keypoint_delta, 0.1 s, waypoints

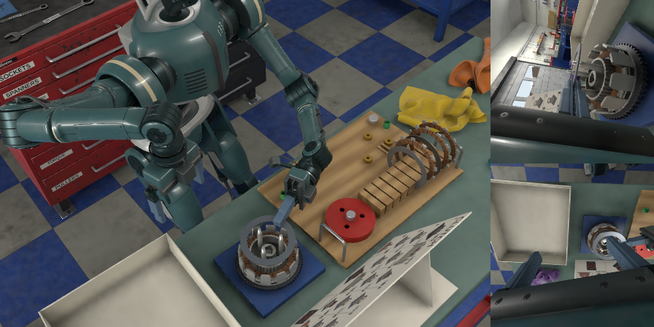R -182 846 673, 0 100 0, 59 0 81, 110. L 20 1041 746, -50 14 -85, 7 99 12, 1. Base. Camera 2032, -4 74 67, 100 6 0

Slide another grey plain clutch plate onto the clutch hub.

R500500500 L500532501499495499500504500 B500500500
